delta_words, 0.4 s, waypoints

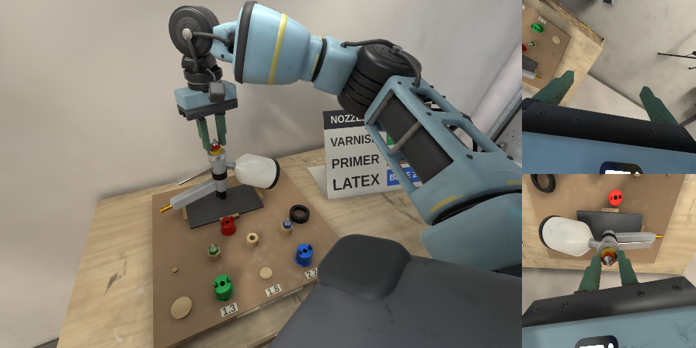R -106 236 426, 1 100 0, -78 1 -62, 28. L -312 39 -40, 0 100 0, -70 0 -71, 110. Base. Head -46 38. Camera 458, 0 61 79, 100 0 0

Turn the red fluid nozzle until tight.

R right 0 tipaway 0 close 16 L right 0 B500500500
